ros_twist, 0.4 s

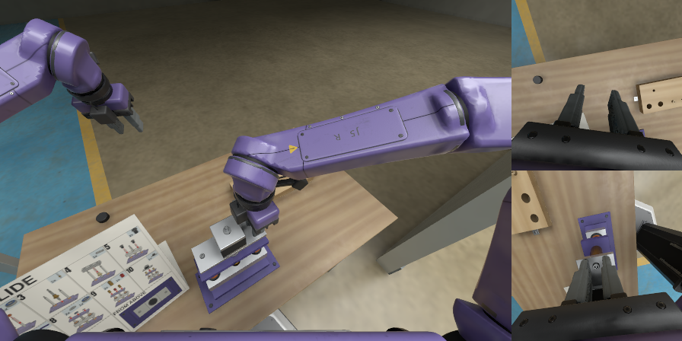R 319 2 278, 0 0 -100, -87 -50 0, 20. L 546 332 384, 34 6 -94, 17 -99 0, 38. Base. Head 0 50. Camera 127 0 702, 64 0 -77, 0 -100 0

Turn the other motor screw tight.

right_twist: {linear: {x: -0.001, y: 0.000, z: 0.028}, angular: {x: 0.00, y: 0.00, z: 0.00}}
right_gripper: {position: 0.017}
left_twist: {linear: {x: 0.000, y: 0.000, z: 0.000}, angular: {x: 0.00, y: 0.00, z: 0.00}}
left_gripper: {position: 0.038}
cmd_vel: {linear: {x: 0.000, y: 0.000}, angular: {z: 0.000}}
head: {pan: 0.00, tilt: 0.00}
